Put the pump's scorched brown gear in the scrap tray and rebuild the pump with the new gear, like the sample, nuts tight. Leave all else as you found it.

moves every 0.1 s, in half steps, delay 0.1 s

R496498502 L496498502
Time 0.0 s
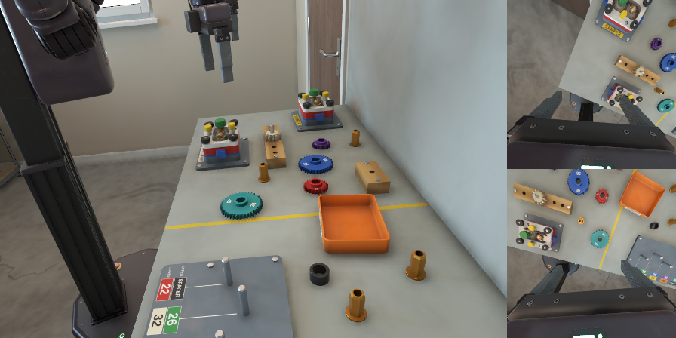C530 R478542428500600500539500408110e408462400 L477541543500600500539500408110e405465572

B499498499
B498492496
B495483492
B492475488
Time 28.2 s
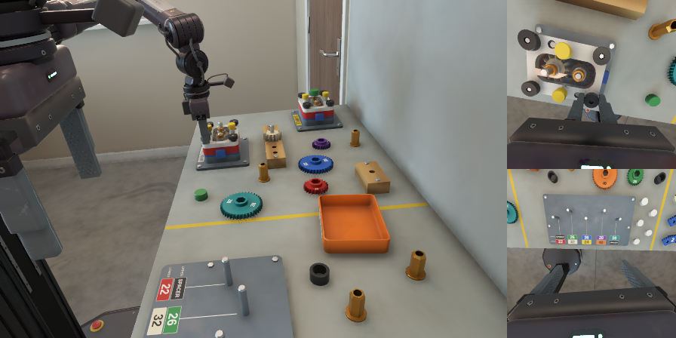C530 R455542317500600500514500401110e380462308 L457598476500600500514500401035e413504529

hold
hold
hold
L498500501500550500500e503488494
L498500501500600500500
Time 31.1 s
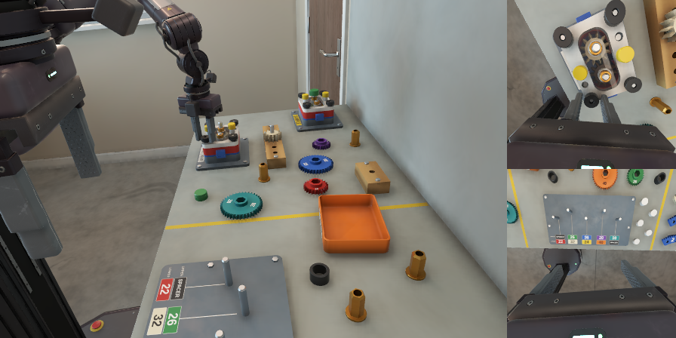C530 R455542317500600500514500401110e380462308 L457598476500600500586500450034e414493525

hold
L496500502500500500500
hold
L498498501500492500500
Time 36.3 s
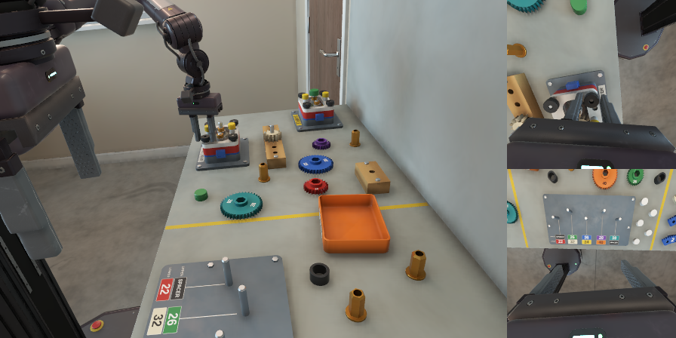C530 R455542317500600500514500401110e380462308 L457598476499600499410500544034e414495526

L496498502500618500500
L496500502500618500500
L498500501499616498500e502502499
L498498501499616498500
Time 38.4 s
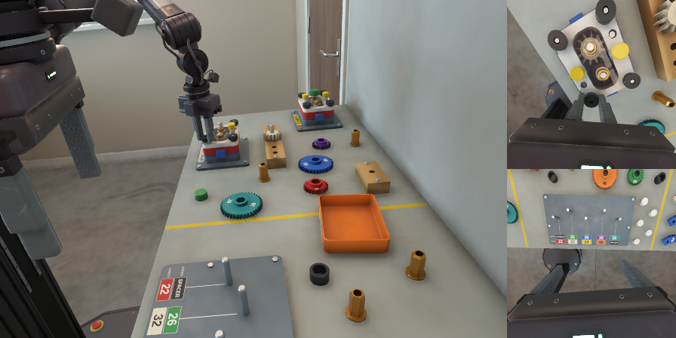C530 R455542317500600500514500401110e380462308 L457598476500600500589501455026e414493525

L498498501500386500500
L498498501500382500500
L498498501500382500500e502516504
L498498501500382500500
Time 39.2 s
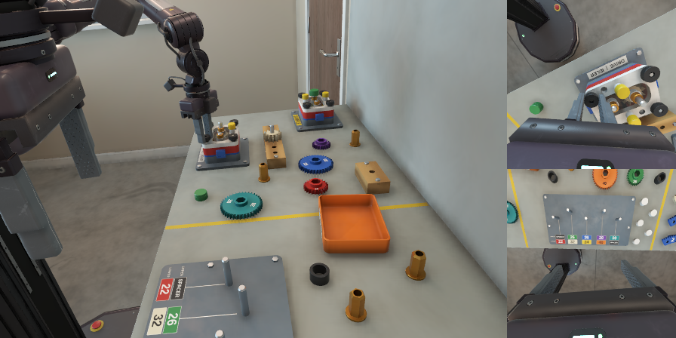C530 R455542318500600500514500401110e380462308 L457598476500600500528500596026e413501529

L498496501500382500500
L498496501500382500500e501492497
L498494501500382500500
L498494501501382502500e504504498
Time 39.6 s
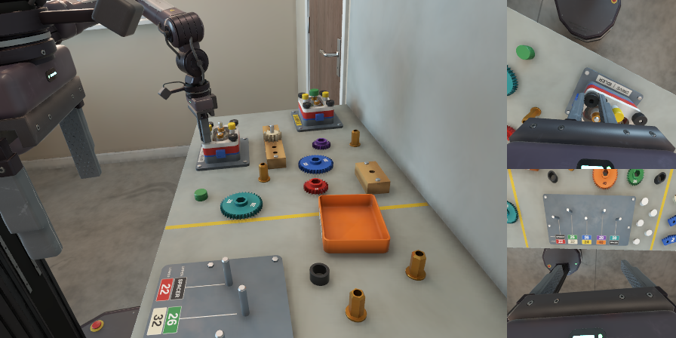C530 R455542318500600500514500401110e380462308 L457598476500600500442500582026e413503529

L498494501500382500500e503494496
L498494501500384500500e505492493
L498494501501384502500
L498494501500382500500e502502499
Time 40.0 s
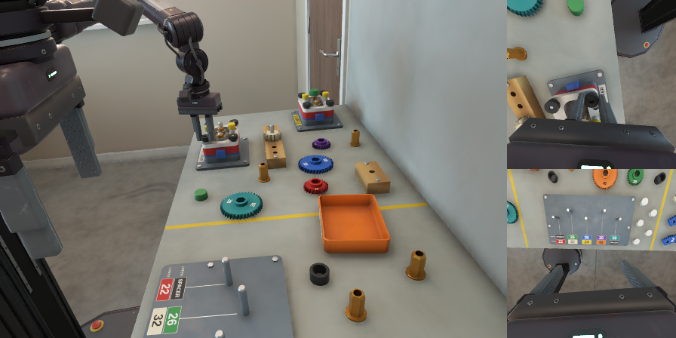C530 R455542317500600500514500401110e380462308 L457598476500600500400500494026e413503529

L498494501500382500500e503486494
L498492501500382500500
L498492501500382500500e502504499
L498492501500384500500e503492496
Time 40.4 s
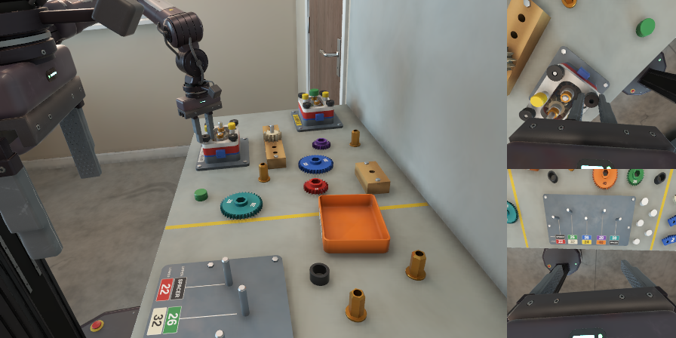C530 R455542317500600500514500401110e380462308 L457598476500600500434500425026e413503529

L496494502500384500500e503494496
L496498502498390501500
L496500502498432501500
L496500502500478500500
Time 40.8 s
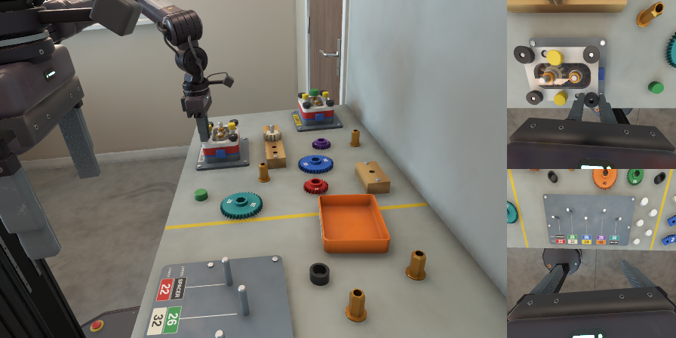C530 R455542317500600500514500401110e380462308 L457597476500600500510500400026e412503530

L498500501
L498500501500500500500
hold
L498496501
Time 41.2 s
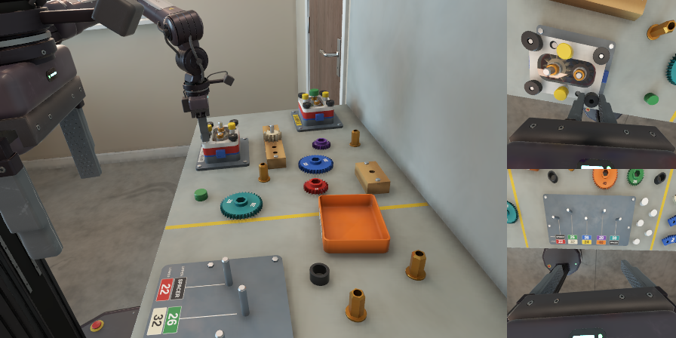C530 R455542317500600500514500401110e380462308 L457597476500600500514500401026e413503529

L496486502
L497472499500508500500e499472494
L500464487500546500500e506452481
L506462469500588500500e518456470
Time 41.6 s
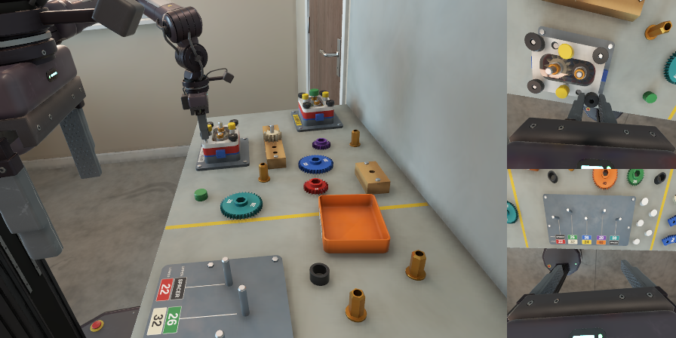C530 R455542318500600500514500401110e380462308 L457593476500600500507500400026e412498528

L512474442500606500500e537468454
L520490417500608500500e555478433
L523508406500608500500e562488420
L521524407500608500500
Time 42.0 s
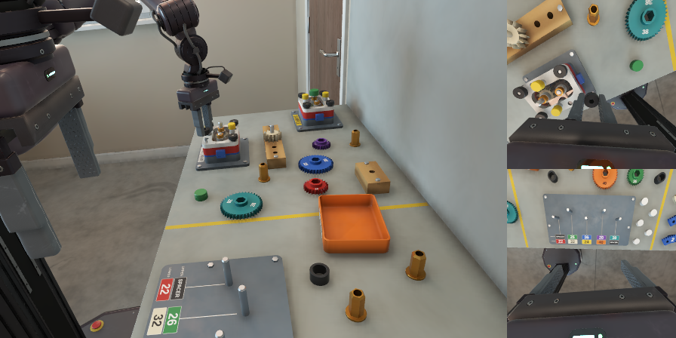C530 R455542318500600500514500401110e380462308 L461589461500600500433500426026e423492515

L518552427499608498500
L511576449497608499500
L504582473497610499500
L501574488499610498500
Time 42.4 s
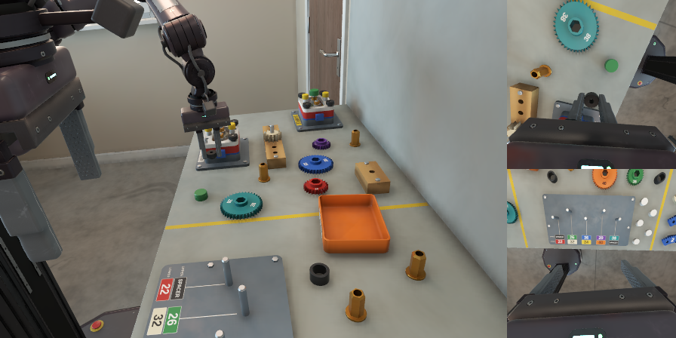C530 R455542317500600500514500401110e380462308 L465602446499600500400499500026e432497501

L500560496499608498500e516506462
L497546499499600498500e512506471
L498530501499564498500e508516489
L497520504500522500510e506516494
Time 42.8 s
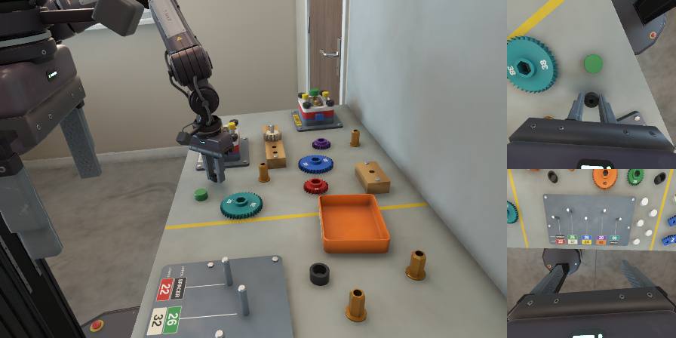C530 R455542317500600500514500401110e380462308 L465615445500600500430500571026e435499496

L497510504
hold
hold
hold
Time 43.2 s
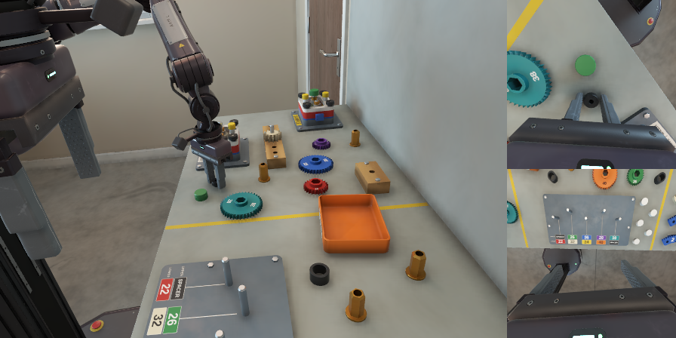C530 R455542317500600500514500401110e380462308 L465617445500600500431500572036e435500495

hold
hold
L499478503
L499458503500506500500
L497442504500532500500e488476515
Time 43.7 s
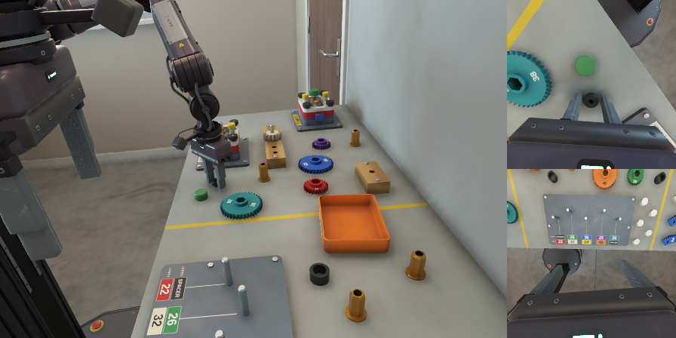C530 R455542317500600500514500401110e380462308 L465614445500600500431500572036e434497496

L498428508500560500503
L503410523500580500500
L506400542500590500500
L511420571500598500500
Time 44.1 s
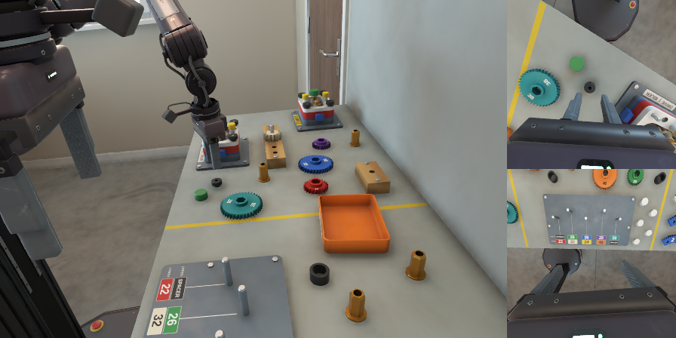C530 R455542317500600500514500401110e380462308 L466594450500600500482500598039e427485501

L515452601500604500500e451448535
L520478619498606501500e456460532
L522494622501606502500
L521500616500602500500e474492527
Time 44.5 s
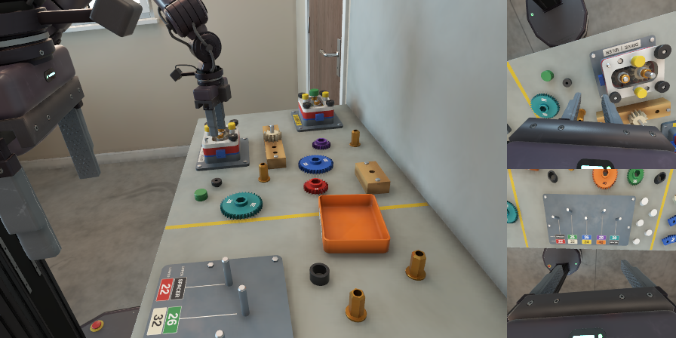C530 R455542318500600500514500401110e380462308 L470587471500600500549500587039e417475509

L517500609500596500500e477514542
L517500604500594500500e481530551
L515502601500594500500e486534546
L512514582502590499500e495540537
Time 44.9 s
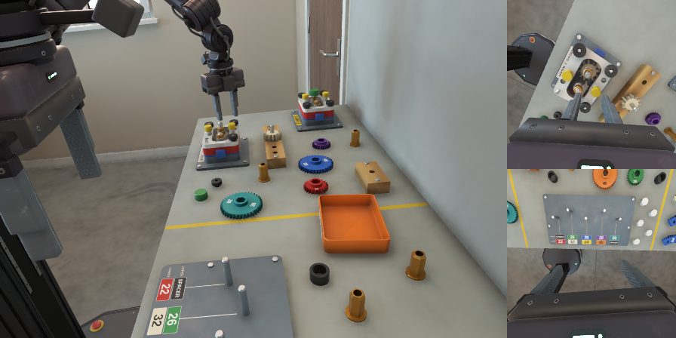C530 R455542317500600500514500401110e380462308 L475587497500600499597500523039e412480519

L507530551502580499500e502550530
L503542523500554500500e509552522
L499544507500522500500e514546513
L498536501e511536508
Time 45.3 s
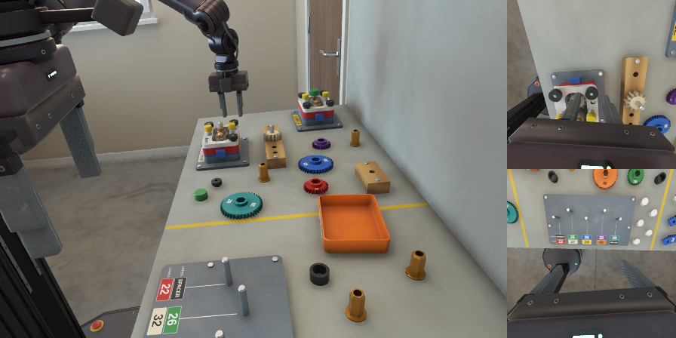C530 R455542318500600500514500401110e380462308 L476596504500600500598500482039e413490525

L497524499502500499478e509528504
L497510499
hold
hold
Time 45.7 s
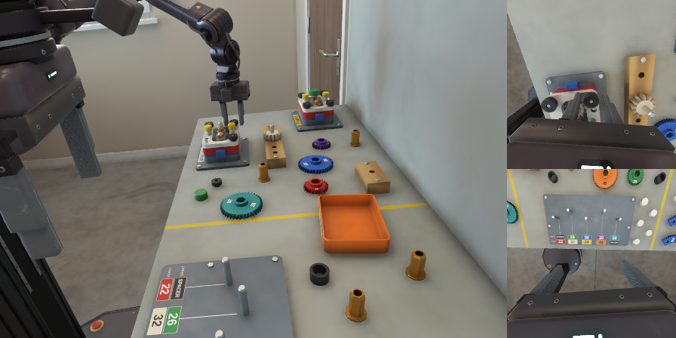C530 R455542318500600500514500401110e380462308 L476599504500600500598500482026e413494526

hold
hold
hold
hold
L498500501500450500500e498542517
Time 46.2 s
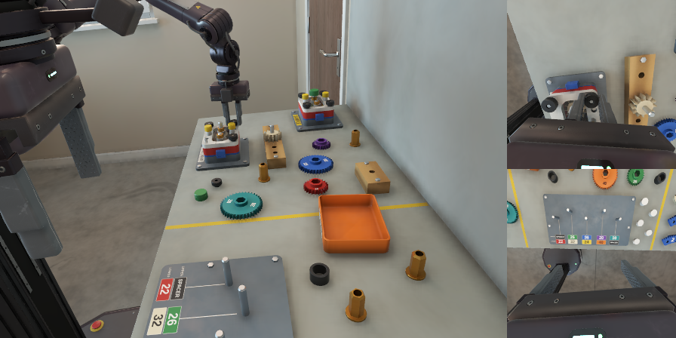C530 R455542318500600500514500401110e380462308 L476599504500600500598500482025e413494526

L498500501500400500500
L498498501497382499500
L498498501499382498500
L498498501500382500500e500518504
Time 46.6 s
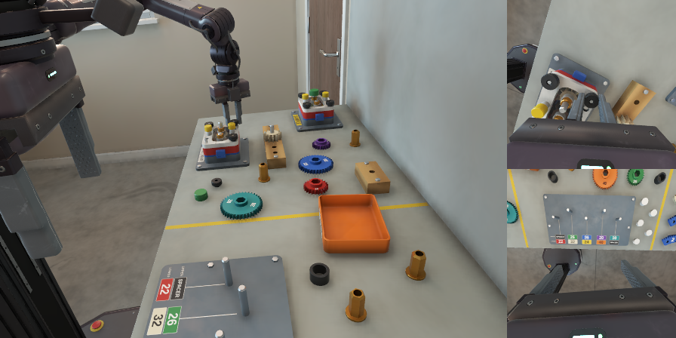C530 R455542318500600500514500401110e380462308 L476599504500600500580500560025e412502530

L498498501500382500500
L498498501500384500500e503516501
L498498501500384500500
L498498501500382500500e501514502
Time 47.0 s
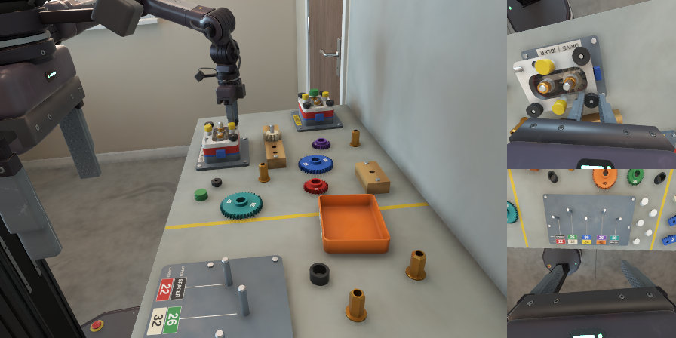C530 R455542317500600500514500401110e380462308 L476599504500600500503500600025e411506531

L498498501500382500500e504496495
L498498501500382500500
L498498501500382500500e504506498
L498498501500382500500e504502498
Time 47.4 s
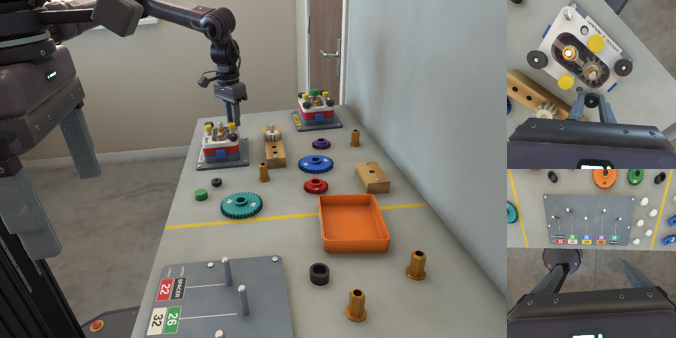C530 R455542317500600500514500401110e380462308 L476599504500600500423500564025e411507531

L498498501500384500500e506496494
L498498501500384500500
L498498501500382500500e504496495
L498498501500382500500
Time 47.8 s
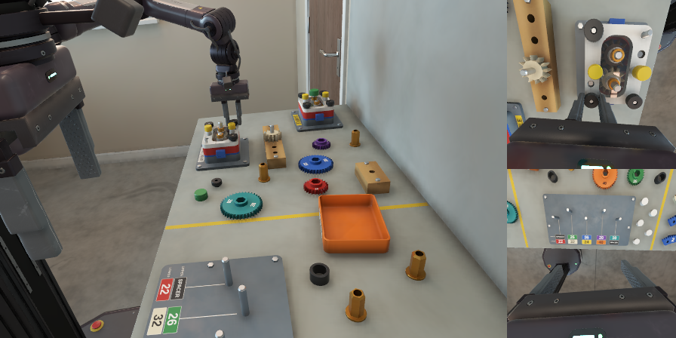C530 R455542318500600500514500401110e380462308 L476599504500600500402500480025e411506531

L498498501500382500500e506498494
L498498501500382500500e506496494
L498498501500382500500
L498498501500382500500e504504498
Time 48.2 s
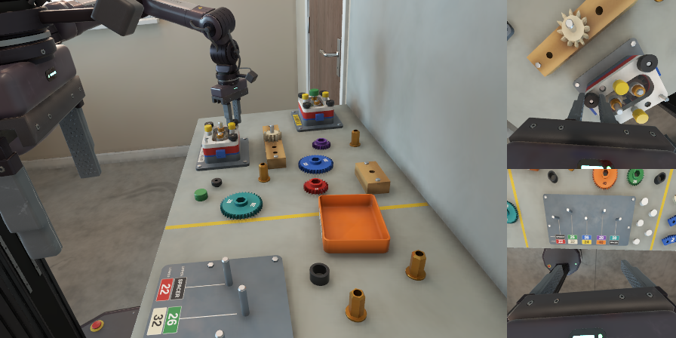C530 R455542318500600500514500401110e380462308 L476599504500600500454500411025e411507531

L498498501500382500500e506496494
L498498501500382500500
L498498501500392500510
L498498501500432500509
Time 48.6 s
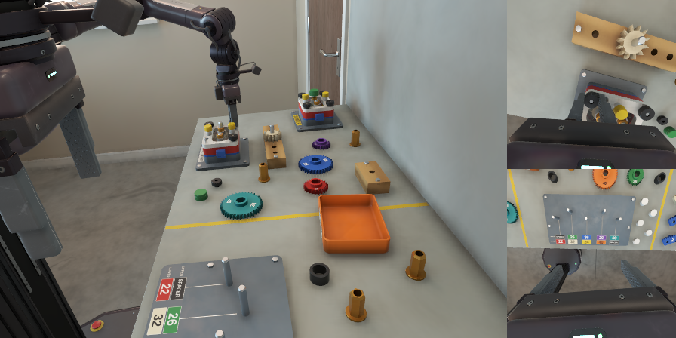C530 R455542318500600500514500401110e380462308 L476599504500600500539500408025e411508532

hold
hold
L496500500
hold
hold
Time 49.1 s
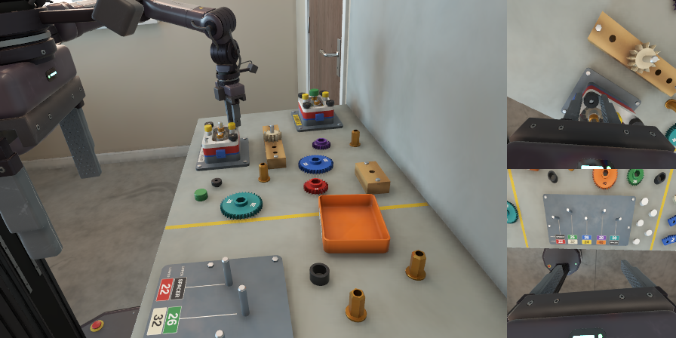C530 R455542318500600500514500401110e380462308 L476599504500600500548500412034e411509532

hold
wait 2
L498498501500548500500e505478493
L498498501500598500500e506466490
L498498501499614498500
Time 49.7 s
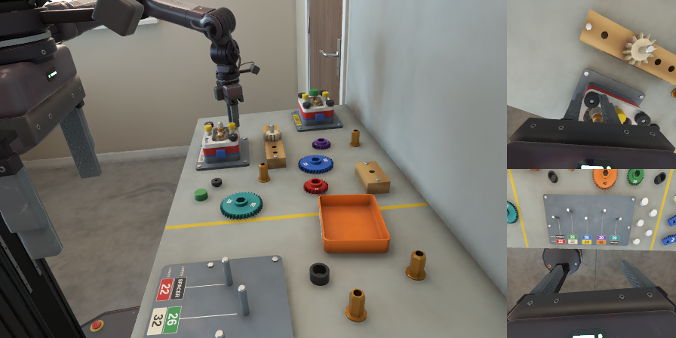C530 R455542318500600500514500401110e380462308 L476599504500600500502500400034e411505531

L497500499500616500500
L497500499500616500500
L498498501500614500500
L498498501500614500500e508480489
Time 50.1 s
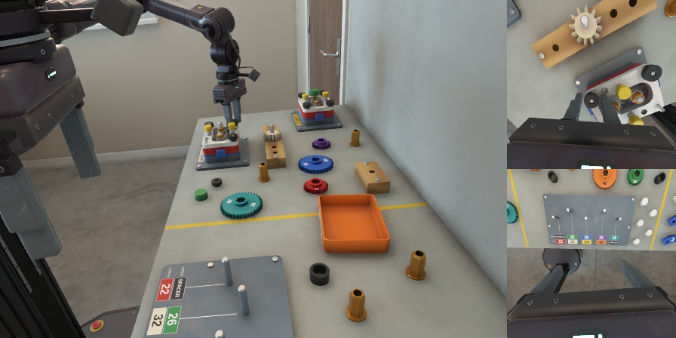C530 R455542318500600500514500401110e380462308 L476599504500600499432500427034e412502530

L497498499500616500500
L497498499499616498500e503496496
L498498501499616498500
L498498501500616500500e504504498
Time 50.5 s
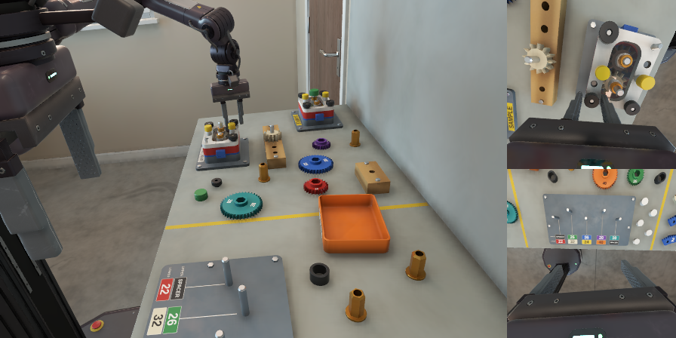C530 R455542317500600500514500401110e380462308 L476599504500600499400500506034e412500529

L498498501502614499500
L496502502500614500500e504502498
L497498499500616500500e504504498
L497498499500616500500
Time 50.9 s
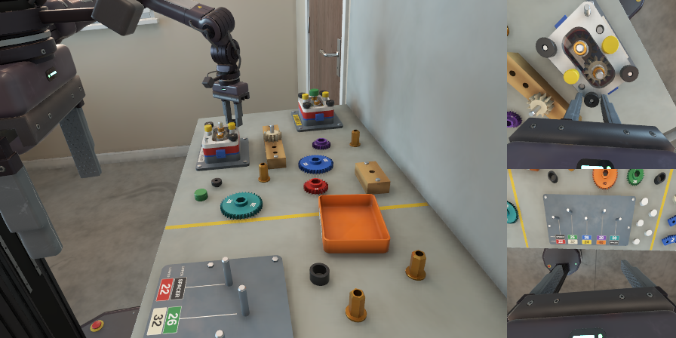C530 R455542318500600500514500401110e380462308 L476599504499600500441500581034e412500529

L498498501499616498500e504498495
L498498501499616498500
L496500502500614500500e505506497
L498498501500616500500
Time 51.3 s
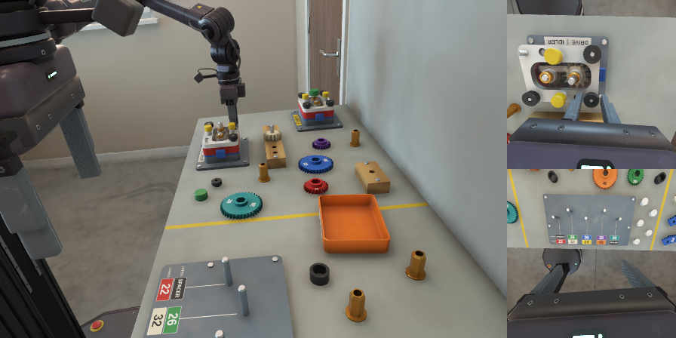C530 R455542318500600500514500401110e380462308 L476599504500600500526500597034e412499529

L496500502500616500500e504504498
L498498501499616498500
L496500500500606500483e501508502
L497498499500566500500
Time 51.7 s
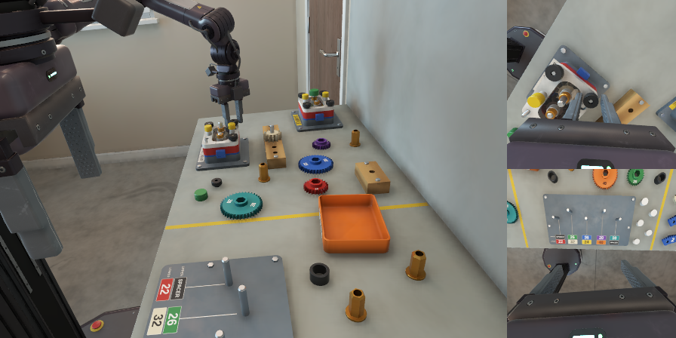C530 R455542318500600500514500401110e380462308 L476599504500600500590500544034e412500529

L498500501500522500500
hold
hold
hold
L498498501500492500500
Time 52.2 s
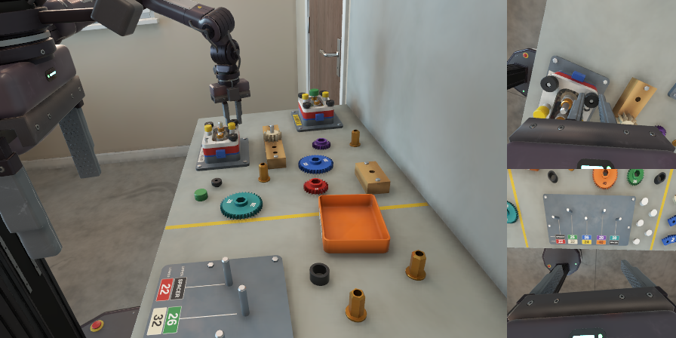C530 R455542318500600500514500401110e380462308 L476599504500600500594500535025e412500529

L498498501500450500500
L498498501500406500500
L498498501500386500500
L498498501500382500500
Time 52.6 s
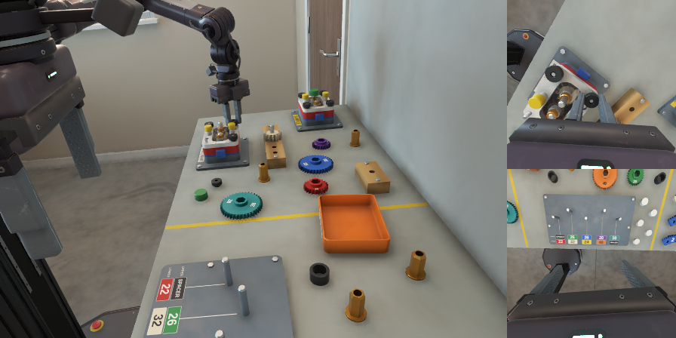C530 R455542318500600500514500401110e380462308 L476599504500600500567500574025e412504530

L498498501500382500500
L498498501500384500500e504508498
L500498500500384500500e504496495
L500498500500382500500
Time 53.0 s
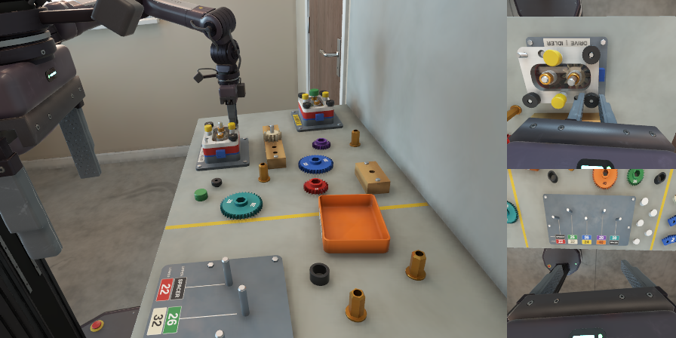C530 R455542318500600500514500401110e380462308 L476599504499600500484500599025e411506531

L500498500500382500500e502500499
L499498503500382500500e504494495
L499498503500382500500
L499498503500382500500e502500499
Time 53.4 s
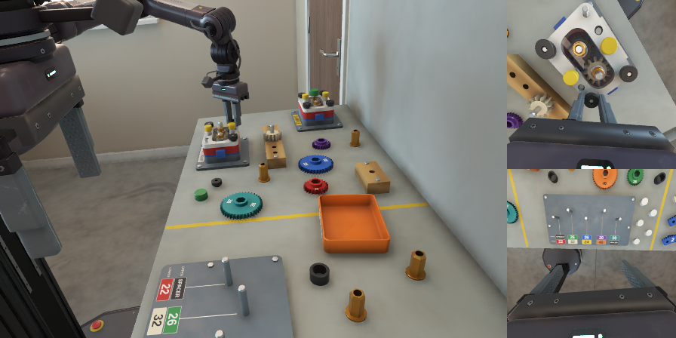C530 R455542317500600500514500401110e380462308 L476599504500600500413500549025e411507531

L499498503500382500500
L499498503500382500500e506496494
L499498503500382500500
L499498503500382500500e502504499
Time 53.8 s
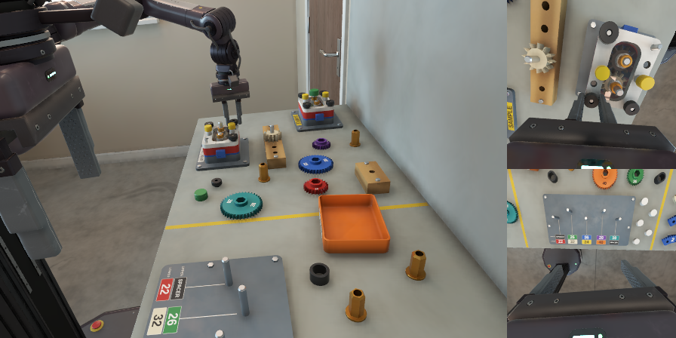C530 R455542317500600500514500401110e380462308 L476599504500600499408500462025e411506531

L499498503500384500500e504494495
L498498501500384500500
L498498501500382500500e506496494
L498498501500382500500
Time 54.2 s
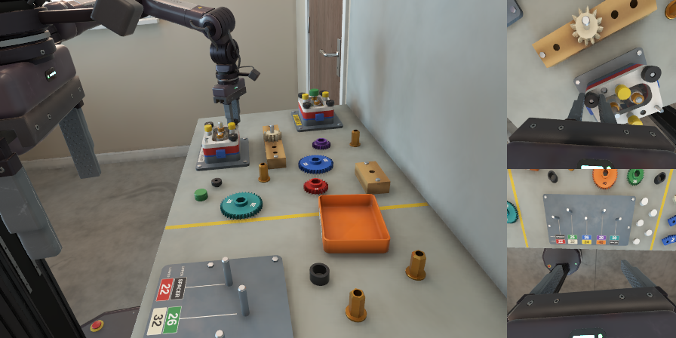C530 R455542318500600500514500401110e380462308 L476599504501600500483500401025e411506531

L498498501500382500500e504508498
L498498501500390500510
L498498501500432500509
hold
